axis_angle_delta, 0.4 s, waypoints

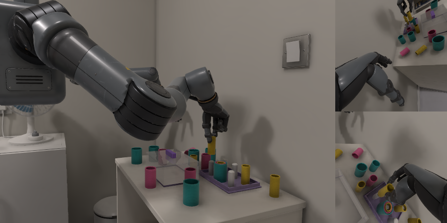R 593 -161 137, 0 1 -100, 96 29 0, 11, tips 16 27 123, 25 63 125, 6 45 63, -14 43 56. L 659 283 150, -1 1 -100, -50 87 1, 96, tips 17 13 122, 29 -106 123, 6 -107 125, -18 -107 121. Camera 26 -845 319, 49 87 -10, 87 -49 1

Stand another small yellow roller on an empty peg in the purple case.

right position: 0.1 -0.1 -2.5; rotation: 0.41 -0.91 0.00 1.0; gripper: 0.0; thumb: 0.3 1.1 -0.3; index: -0.1 -1.1 -0.3; middle: 0.0 0.0 0.0; ring: 0.0 0.0 0.0
left position: 0.0 0.0 0.0
